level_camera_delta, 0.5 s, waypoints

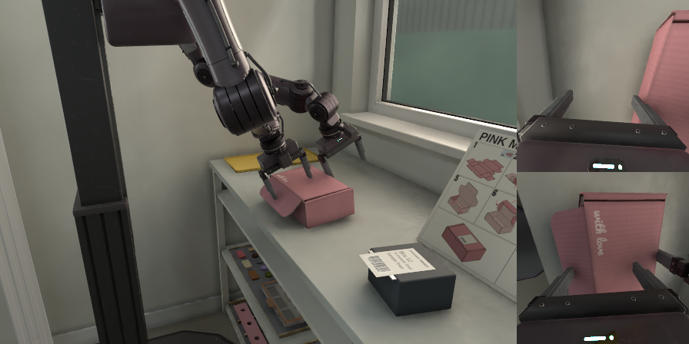R 83 392 1024, 36 92 14, 86 -39 33, 110. L 258 369 1100, 40 90 15, -84 43 -33, 110. Base. Camera 477, -1 32 95, 100 3 0

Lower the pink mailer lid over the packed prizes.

R475500489494500515501 L500500501500500500501 B500500500
